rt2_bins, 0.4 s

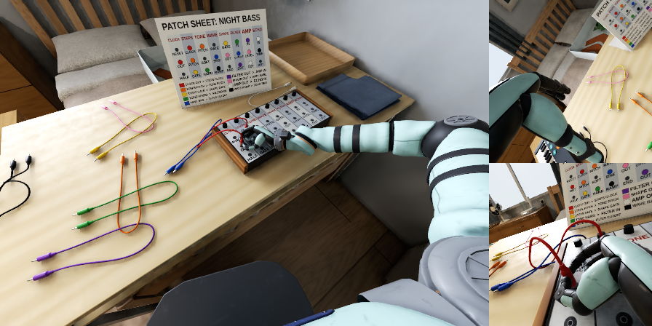R 529 -117 859, -11 91 -40, 99 12 0, 1, tips 16 29 89, 16 48 92, 5 38 52. L 422 344 1250, 0 0 -100, -100 0 0, 81, tips 13 10 103, 18 -89 104, 3 -90 105. Base. Head -14 46. Camera 160 -19 1309, 54 -17 -83, -24 -97 4

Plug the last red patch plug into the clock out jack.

0 128 128 125 128 128 128 255 128 128 128 128 128 128 128 128 128 128 128 128 128 128 128 0 128 128 128 128 128 128 128 128 128 128 128 128 128 128
